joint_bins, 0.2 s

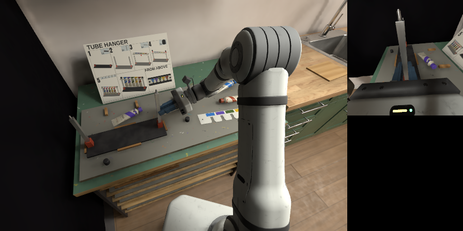R joints -18 35 108 67 85 35, 430 334 128, -53 79 -30, 83 56 0, 13. Torso joints 455. Base. Head 14 49. Camera -1 169 623, 64 16 -75, 24 -97 0

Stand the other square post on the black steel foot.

128 130 128 128 127 126 1 128 128 128 128 128 128
